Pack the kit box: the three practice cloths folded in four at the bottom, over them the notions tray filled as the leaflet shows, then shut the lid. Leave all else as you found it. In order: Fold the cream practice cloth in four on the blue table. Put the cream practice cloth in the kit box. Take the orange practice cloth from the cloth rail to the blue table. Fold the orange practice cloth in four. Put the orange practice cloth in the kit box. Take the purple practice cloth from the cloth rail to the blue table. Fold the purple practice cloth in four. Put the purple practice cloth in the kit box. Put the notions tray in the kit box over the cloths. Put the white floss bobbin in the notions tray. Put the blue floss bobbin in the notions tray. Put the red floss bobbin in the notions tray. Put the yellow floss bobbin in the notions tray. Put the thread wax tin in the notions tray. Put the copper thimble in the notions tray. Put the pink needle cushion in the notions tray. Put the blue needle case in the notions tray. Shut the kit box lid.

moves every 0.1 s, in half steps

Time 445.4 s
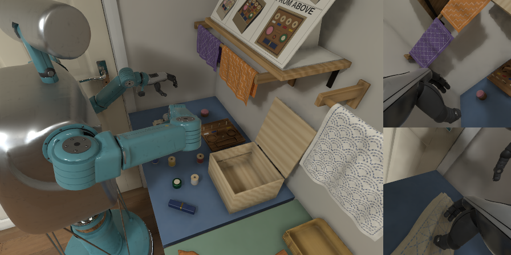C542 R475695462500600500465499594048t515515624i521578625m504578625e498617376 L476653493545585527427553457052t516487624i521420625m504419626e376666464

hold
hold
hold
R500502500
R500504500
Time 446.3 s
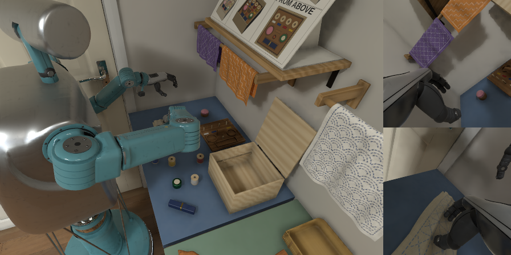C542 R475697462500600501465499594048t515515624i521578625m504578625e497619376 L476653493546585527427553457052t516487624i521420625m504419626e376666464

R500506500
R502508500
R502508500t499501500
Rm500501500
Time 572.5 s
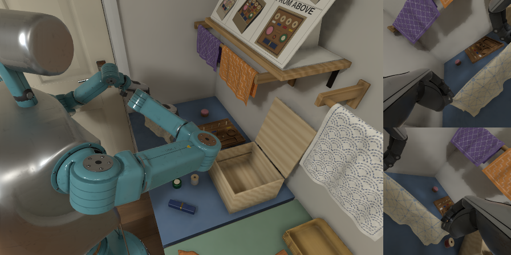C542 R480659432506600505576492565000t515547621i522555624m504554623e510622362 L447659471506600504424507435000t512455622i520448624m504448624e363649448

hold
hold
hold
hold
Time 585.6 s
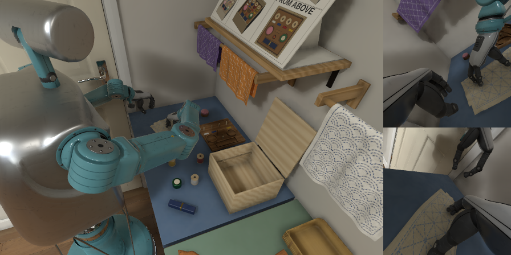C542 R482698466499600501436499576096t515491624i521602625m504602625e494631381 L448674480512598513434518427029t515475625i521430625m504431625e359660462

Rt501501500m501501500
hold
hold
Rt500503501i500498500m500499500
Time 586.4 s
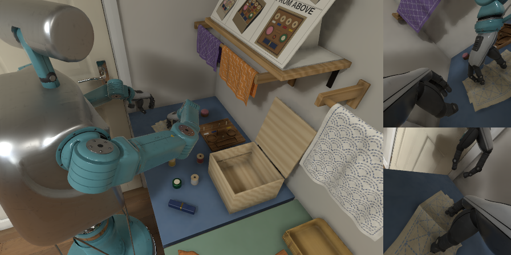C542 R482697466500600501436499577069t514507627i520590628m504593626e494630381 L448674480512598513434518427029t515475625i521430625m504431625e359660462

Rt503531496i500484500m500491499
R500512498t503524494i500487498m500493499
R502510498t503525487i500477491m500478496
R503508495t501513493i500482493m500482498
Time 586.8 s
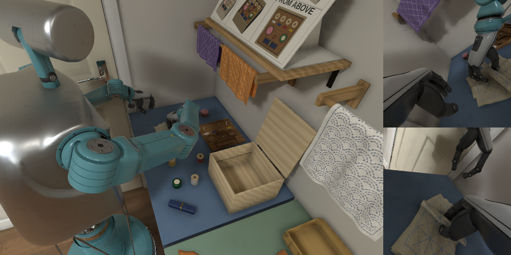C542 R481697466499600501435498576016t517542621i520569626m504578624e494631381 L448674480512598513435518426029t515475625i521430625m504431625e359660462

Rt499488502i501503498m500499500
Rt498462508i501526503m500520503
Rt498458506i501530503m500523503
Rt499467501i500526500m500520500
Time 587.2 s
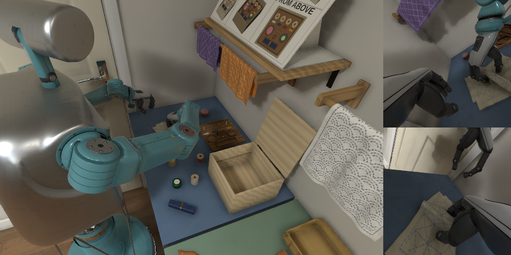C542 R481697466499600501436499576052t516518625i521584626m504586626e494631381 L448674480512598513435518427029t515475625i521430625m504431625e359660462

Rt499476498i500510499m500509499
Rt500484498i500502500
Rt500490498i500498500m500500501
Rt500502500
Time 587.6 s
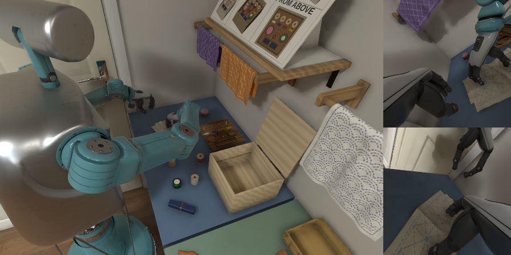C542 R481698466500600501436499576086t515493623i521594625m504595625e494631381 L448674480512598513434518427029t515475625i521430625m504431625e359660462

R500506498t500520502i500490501m500494500
R502508498t501536500i500482500m500489499
Rt503544495i499475498m500485499
Rt503534494m500487499
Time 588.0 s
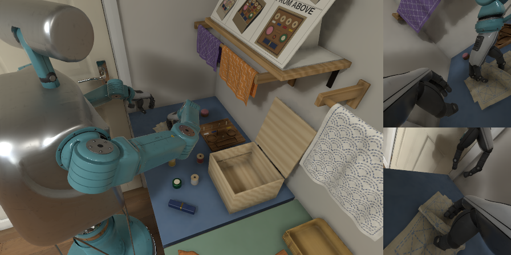C542 R482697466500600501436499577042t515523624i521575625m504584624e494630381 L448674480512598513434518427029t515475625i521430625m504431625e359660462

R498508500t502519495i500486497m500486499
Rt500503499i500494499m500492500
Rt499486504i501507502m500502501
Rt498471505i501520503m500513502
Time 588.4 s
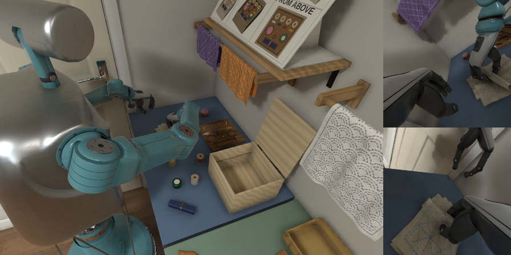C542 R481698466499600501436499576017t517536621i521565624m504573624e494631381 L448674480512598513434518427029t515475625i521430625m504431625e359660462

Rt498469504i501523502m500516502
Rt499473501i500521500m500513501
Rt500479500i500512499m500506500
Rt500484499i500502500m500501500
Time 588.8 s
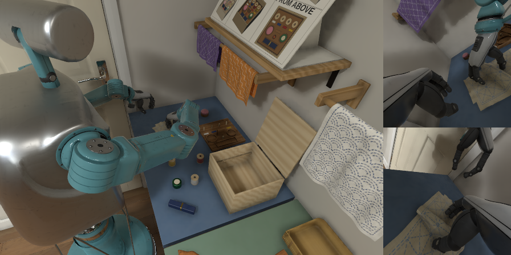C542 R481697466500600501436499576070t515505624i521591625m504589625e494631381 L448674480512598513435518427029t515475625i521430625m504431625e359660462

Ri500498500
Rt500504500i500495500m500497500
Ri500496500
Rt500507500
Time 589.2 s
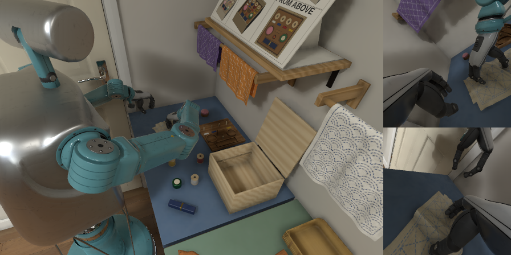C542 R481698466499600501436499576073t515500624i521587625m504588625e494631381 L448674480512598513434518427029t515475625i521430625m504431625e359660462

Rt500507500
Rt500508501i500496500m500498500
Rt501523499i500486499m500492499
Rt502536496i499477497m500487499
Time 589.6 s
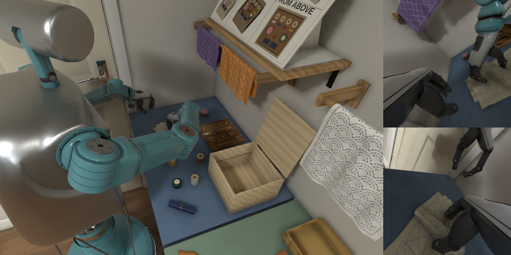C542 R482697466500600501436499576052t515513624i521577625m504582624e494631381 L448674480512598513434518427029t515475625i521430625m504431625e359660462

Rt503541492i499475495m500485498
Ri500482496m500486498
Rt501509497i500491498m500489499
R502504498t499495503i500499502m500493501
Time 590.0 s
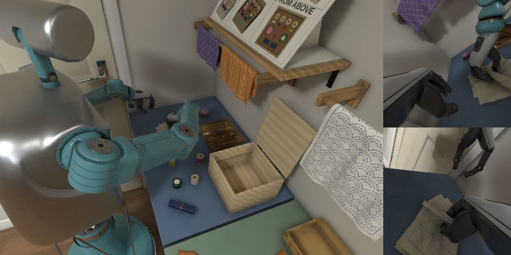C542 R481698466500600501436499576005t517542619i521558622m504567623e494631381 L448674480512598513434518427029t515475625i521430625m504431625e359660462

R502506500t499492503i500501502
Rt499492503
R502508498t499494502i500502501m500498501
Rt499494503i500503502
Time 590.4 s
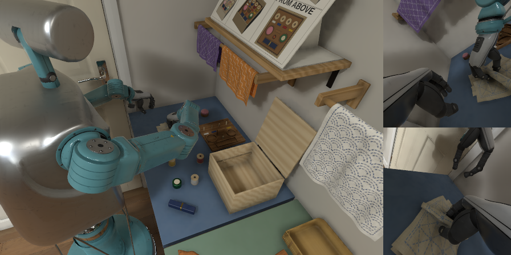C542 R481698466499600502435498576010t516536622i521558623m504563624e494631381 L448674480512598513435518427029t515475625i521430625m504431625e359660462

Rt499494502
R503510497t499493502i500504501m500501501
Rt499488502i501511502m500507502
R503510497t499482502i501518502m500514501
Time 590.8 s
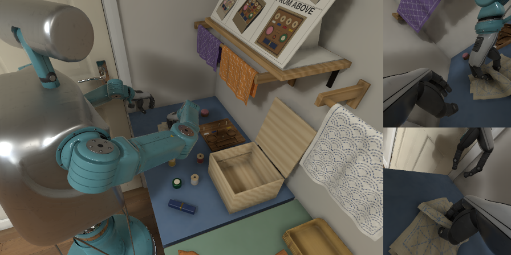C542 R481698466499600501436498576018t516531623i521563625m504566625e494631381 L448674480512598513434518427029t515475625i521430625m504431625e359660462

R503508497t499482502i500518501m500515501
Rt500484501i500516500m500512500
Rt500486501i500511500m500508500
R501508496t500487500i500507500
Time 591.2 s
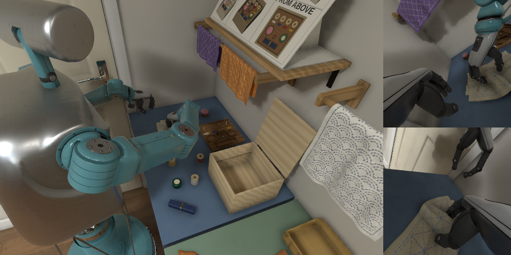C542 R481697466500600501436499576049t515517624i521582625m504581625e494631381 L448674480512598513435518427029t515475625i521430625m504431625e359660462

Rt500489500i500501500
Rt500500501i500495500m500497500
Rt500505500m500496500
R503508497i500495500m500496500
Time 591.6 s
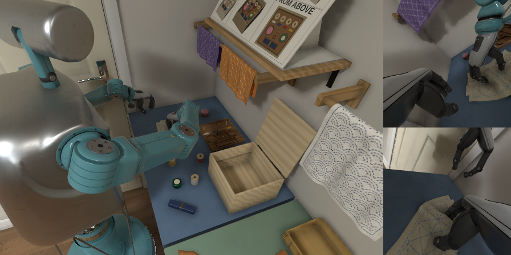C542 R481697466500600501436499576050t515513624i521578625m504579625e494631381 L448674480512598513434518427029t515475625i521430625m504431625e359660462

Rt501506500m500499500
Rt501519497i500489498m500495499
Rt503532493i499481496m500490498
Rt503532491i499480495m500489497
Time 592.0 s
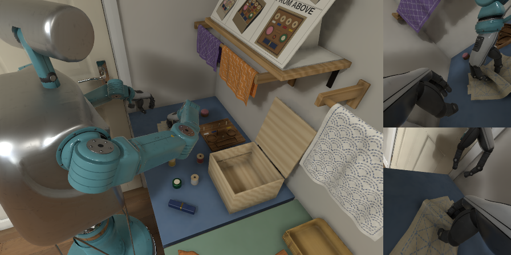C542 R482698466500600501436499576015t517537620i520563622m504571623e494631381 L448674480512598513434518427029t515475625i521430625m504431625e359660462

Rt501516496i500489498m500491499
Rt499499502i500499501m500495501
Rt499493504i500502502m500498502
R502506500t499493503m500498501
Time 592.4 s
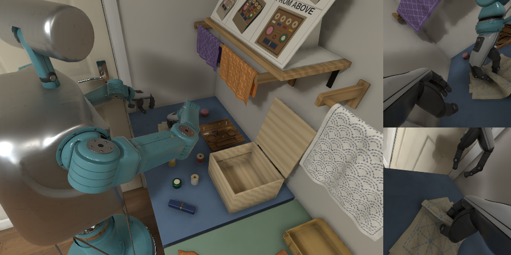C542 R481698466499600501436499576008t516539621i520560623m504566624e494631381 L448674480512598513435518427029t515475625i521430625m504431625e359660462

Rt499494502i501502501
Rt499495502i501502501m500499501
Rt499494502
Rt499494502i500503502m500500501
R502508498t499494502
hold
Rt500497501i500501501m500499501
R502508498t500502500i500498500m500498500
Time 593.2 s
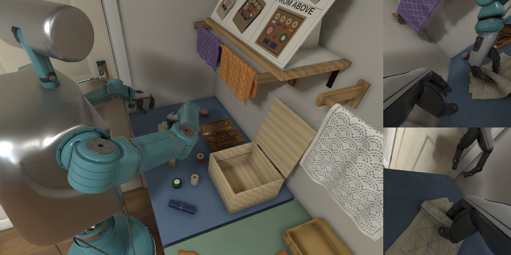C542 R481698466499600501436499576012t516535623i521560625m504564625e494631381 L448674480512598513434518427029t515475625i521430625m504431625e359660462

Rt500507498i500495498m500496499
hold
R502506498t500506498m500497499
Rt501512496i500493498m500495499
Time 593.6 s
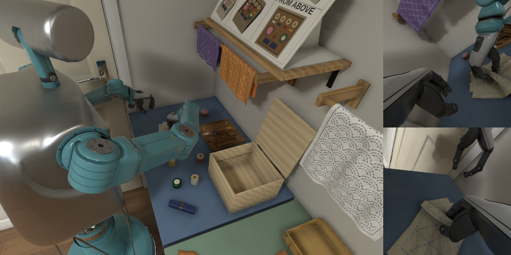C542 R481698466500600501436499576003t516540622i521556623m504561624e494631381 L448674480512598513434518427029t515475625i521430625m504431625e359660462

Rt502520491i499487495m500492497
Rt503525487i499483493m500491497
R502506498t504526486i499482492m501491497
Rt504527486
Rt504528485i498481491m501490496
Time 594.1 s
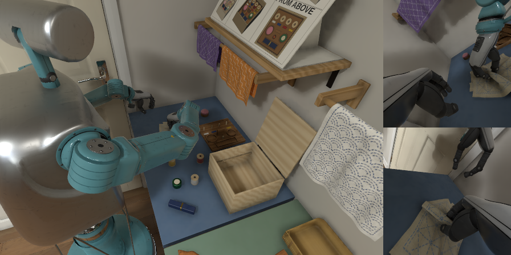C542 R481698466499600501436499576000t514542621i518555623m505558623e494631381 L448674480512598513435518427029t515475625i521430625m504431625e359660462

Rm500490496
Ri500480491
R500508498t504529485m500489496
hold
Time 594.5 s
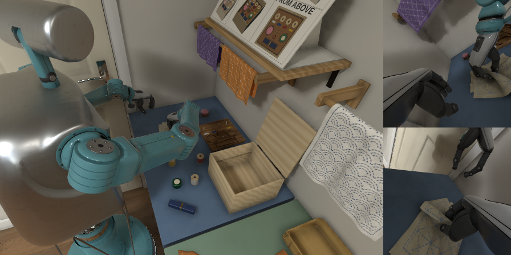C542 R481698466499600501436498576000t515541622i522554624m504558624e494631381 L448674480512598513434518427029t515475625i521430625m504431625e359660462

Rt504530484m500488495
R502506500i497480490
hold
Rt505531484
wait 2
Rm502488495
Ri499479490
hold
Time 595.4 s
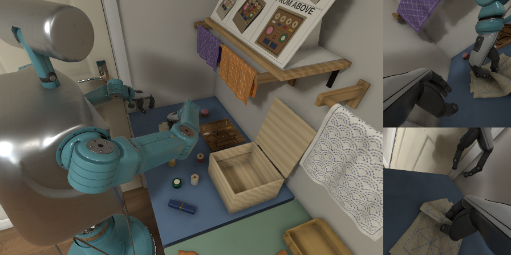C542 R482698466499600501436499576000t515541622i521554624m505558624e494631381 L448674480512598513434518427029t515475625i521430625m504431625e359660462

hold
R500504498t506532483m500488495
R502498498
R502490500i500479489
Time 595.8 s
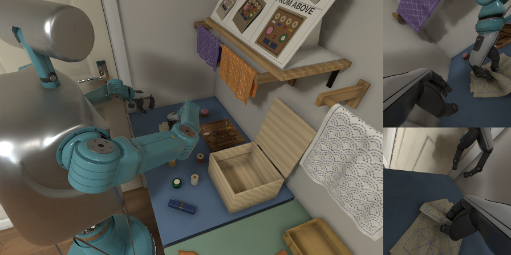C542 R482697466500600501436499577000t514541623i520554624m505557625e494631380 L448674480512598513434518427029t515475625i521430625m504431625e359660462

R500480500
R498476500i500478489m500487494
R500476500498498500500
R500476500
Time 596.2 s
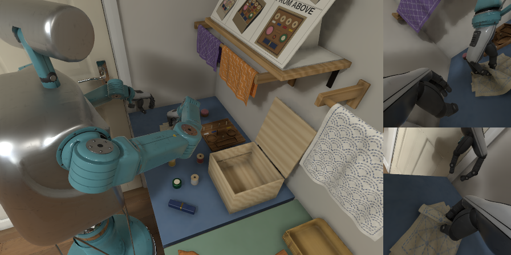C542 R482693466500600500435500576000t514541623i520554624m506557625e496629380 L448674480512598513434518427029t515475625i521430625m504431625e359660462

R500474500
R500478500498500498500
R500484500
R498490500
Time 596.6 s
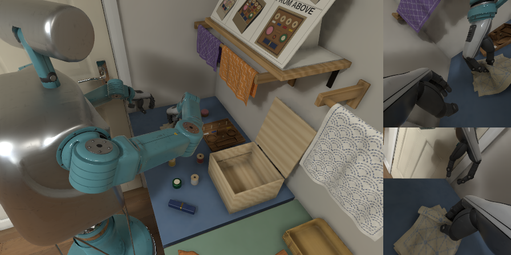C542 R481688466500600499435501576000t514541623i520554624m506557625e498627380 L448674480512598513434518427029t515475625i521430625m504431625e359660462

hold
hold
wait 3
R500498500
R500486500
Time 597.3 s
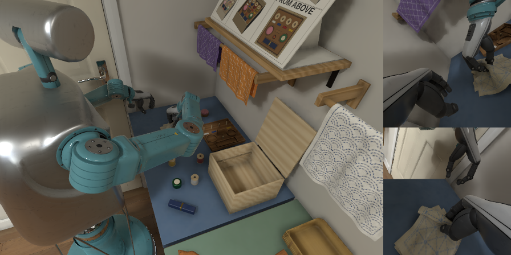C542 R482688466500600499435501576000t514541623i520554624m506557625e498626380 L448674480512598513434518427029t515475625i521430625m504431625e359660462

R500472500502502500500
R502458498502504500500
R505450495500506500500
R507446492500510502500
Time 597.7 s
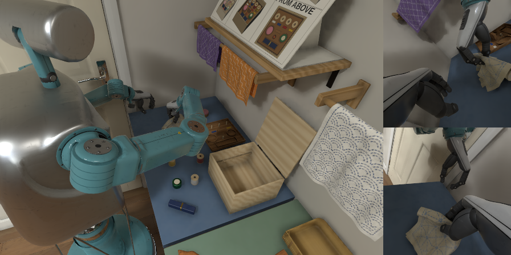C542 R482678465500600500438500578000t514541623i520554624m506557625e502623378 L448674480512598513434518427029t515475625i521430625m504431625e359660462

R510448488500514502500e536470476
R516452478500520500500
R520458469498526500500
R521464463500526500500
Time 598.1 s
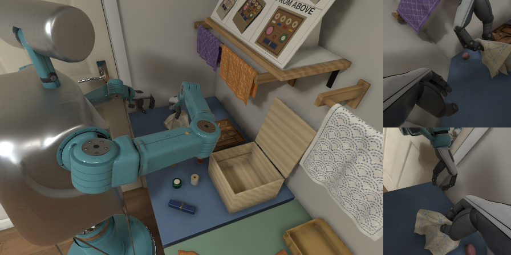C542 R486669460500600500451500587000t514541623i520554624m506557625e510617371 L448674480512598513434518427029t515475625i521430625m504431625e359660462

R522468459500526502500
R523472456500526502500
R525474456500526500500
R525478454498526500500
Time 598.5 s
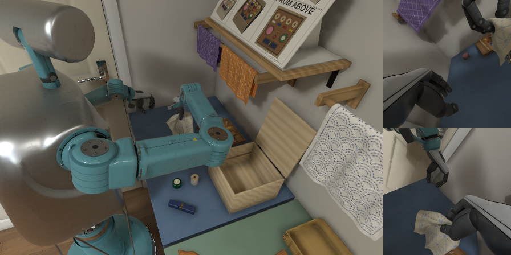C542 R490663451500600501468499595000t514541623i520554624m506557625e518614360 L448674480512598513434518427029t515475625i521430625m504431625e359660462

R525480454498528500500
R523484456500528500500
R522486459500530500500m499487494e517484455
R522488459498530500500
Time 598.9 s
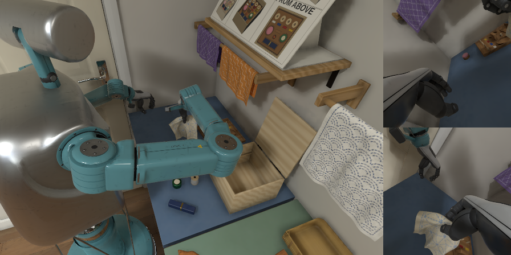C542 R495659441500600501489499599000t513541623i520554624m505557625e522611350 L448674480512598513434518427029t515475625i521430625m504431625e359660462

R521488457498530500500
R521490457500528500500
R523490456500528500500
R521492457498528500500
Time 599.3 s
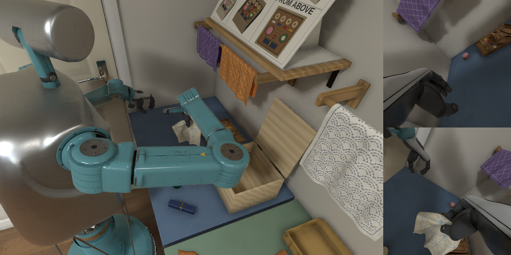C542 R500657432500600501510499599000t513541623i520554624m504557625e524610341 L448674480512598513434518427029t515475625i521430625m504431625e359660462

R519494457498528500500
R515498466500524500500
R511500475500516500500
R505500487500508500500
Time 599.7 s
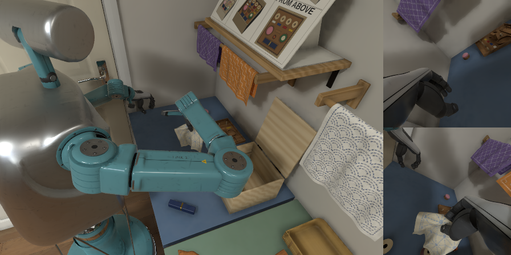C542 R503657425500600501525499597000t513541623i520554624m504557625e525610334 L448674480512598513434518427029t515475625i521430625m504431625e359660462

hold
hold
R500500502498500500500
hold
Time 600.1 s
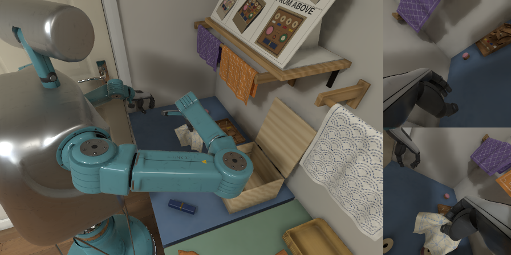C542 R503657425500600500525500597000t513541623i520554624m504557625e525610334 L448674480512598513434518427029t515475625i521430625m504431625e359660462

R500500500
hold
hold
R509492492502506500500
R517480482502514500500
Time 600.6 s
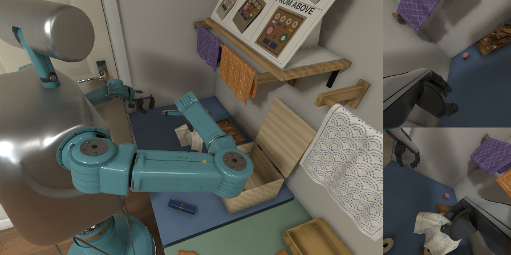C542 R503656425500600500527500596000t513541623i520554624m504557625e525610333 L448674480512598513434518427029t515475625i521430625m504431625e359660462

R527470472502522500500
R531464465502528498500
R537464461502530498500t507533483e503476467
R539466463503530497500e503476465
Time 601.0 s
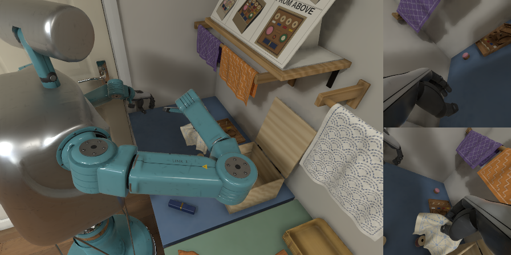C542 R510649418501600502544497590000t513541623i520554624m504557625e526606327 L448674480512598513434518427029t515475625i521430625m504431625e359660462

R542472465504530499500
R543478464502530500500t507533482i500477488
R545486462502528498500m501486493
R547492461501526496500
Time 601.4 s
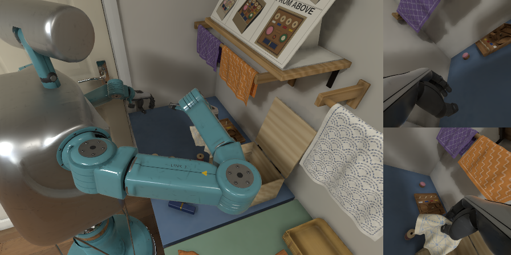C542 R519644410503600504562495578000t512541623i520554624m505558625e525604319 L448674480512598513434518427029t515475625i521430625m504431625e359660462

R549496461501526496500m500486493
R551496462503524497500
R551496462503522497500
R551498462501520496500
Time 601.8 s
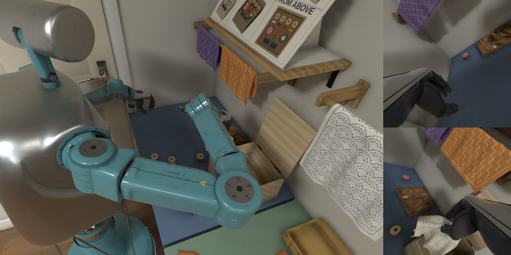C542 R530643402506600505575492566000t512541623i520554624m504558626e524604311 L448674480512598513434518427029t515475625i521430625m504431625e359660462

R554498464501520496500
R556498464503520495500e491492469
R556498466503522495500
R557498471503522495500
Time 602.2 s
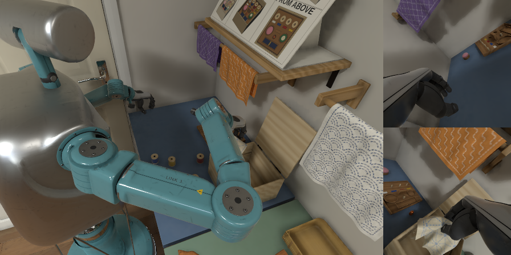C542 R541643395510599506583488554000t512541623i520554624m504558626e522603305 L448674480512598513434518427029t515475625i521430625m504431625e359660462

R559500477503522495500
R559504481503522495500
R558516486503518495500
R553530491503512493500
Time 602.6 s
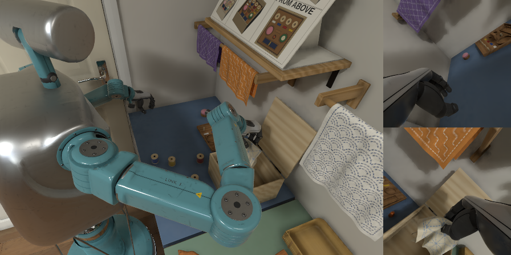C542 R554644390514599506590485541000t512541623i520554624m504558626e522604303 L448674480512598513434518427029t515475625i521430625m504431625e359660462

R548542494503508493500
R542548497503506493500
R536552498503506493500
R529556502503506493500
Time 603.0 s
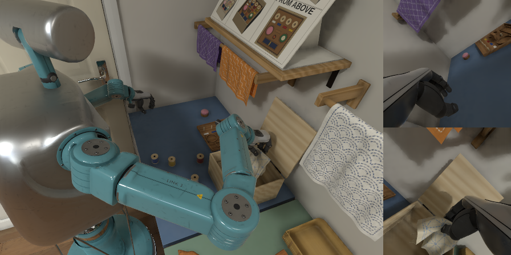C542 R563654389519598507591480536000t512541623i520554624m504558626e521608304 L448674480512598513434518427029t515475625i521430625m504431625e359660462

R523560503503504493500e500518510
R517560504
R511548504501500496500
R505534503
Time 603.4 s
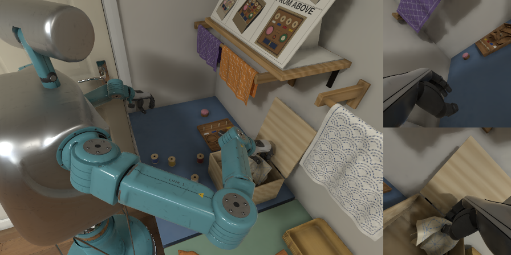C542 R567666390522597508591477534000t512541623i520554624m504558626e521612306 L448674480512598513434518427029t515475625i521430625m504431625e359660462

R500518502
hold
hold
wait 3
R502500500
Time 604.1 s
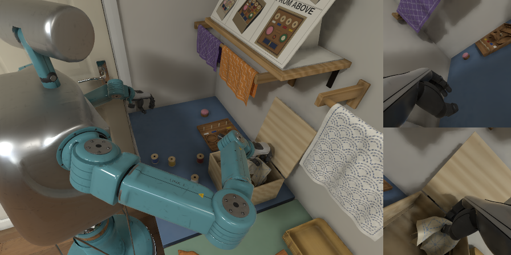C542 R567668390523597508591476534000t512541623i520554624m504558626e521613307 L448674480512598513434518427029t515475625i521430625m504431625e359660462

R502506500
R500516500
R498526498500500502500
R498530498
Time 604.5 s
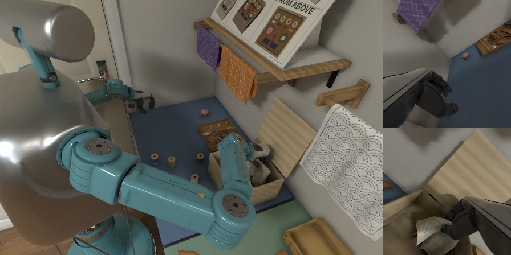C542 R568671390522597508591476534000t512541623i520554624m504558626e521614307 L448674480512598513434518427029t515475625i521430625m504431625e359660462

R493532497499500504500
R489530496497500507500
R484528493498500509500
R480526492497500507500
